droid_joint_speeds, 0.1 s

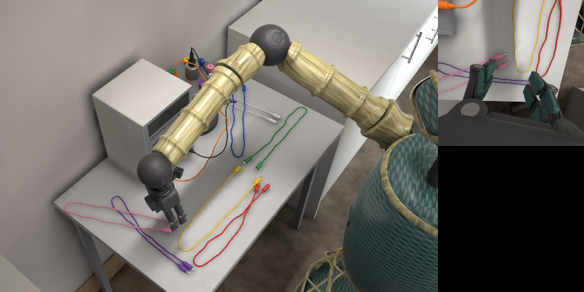R joints 117 7 69 88 -59 -82 15, 694 164 136, -7 -11 -99, -84 54 0, 66. Torso joints 459. Base. Camera 357 805 1283, 19 -62 -76, -95 -31 2

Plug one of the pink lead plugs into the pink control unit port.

[-0.09, 0.10, 0.14, 0.05, -0.27, -0.04, -1.49, 0.41, -0.011, 0.000, 0.000, 0.00]
